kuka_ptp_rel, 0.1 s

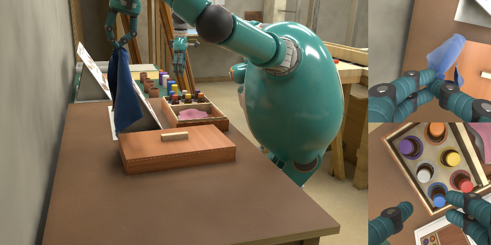R joints 106 58 -68 113 104 -95 -6, 412 -110 180, 0 -1 -100, 9 100 -1, 35, tips 0 -27 145, 12 25 146, -12 26 146. L joints 111 82 -57 83 -86 109 -120, 520 386 362, 27 6 -96, -81 -53 -26, 0, tips 0 8 145, 12 -1 147, -12 -2 145. Torso joints 454. Base. Camera 166 1400 502, 14 -93 -34, -99 -15 0

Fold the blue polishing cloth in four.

R: PTP_REL {A1 0.07, A2 -0.02, A3 0.02, A4 -0.09, A5 0.02, A6 -0.05, A7 -0.04}
R: GRIP(35.8)
L: PTP_REL {A1 0.15, A2 -0.07, A3 0.05, A4 -0.18, A5 -0.05, A6 0.16, A7 -0.08}
